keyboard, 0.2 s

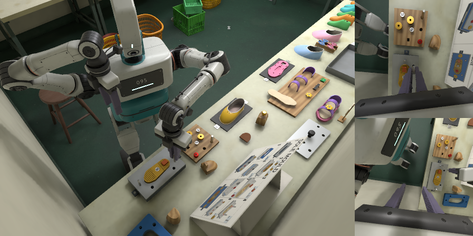R -258 645 590, 0 100 0, 70 0 -72, 57. L -40 830 484, 0 100 1, 84 0 -54, 11. Base. Camera 954, -3 77 63, 100 4 0

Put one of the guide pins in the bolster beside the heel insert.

L> a5 f21 s4 x11
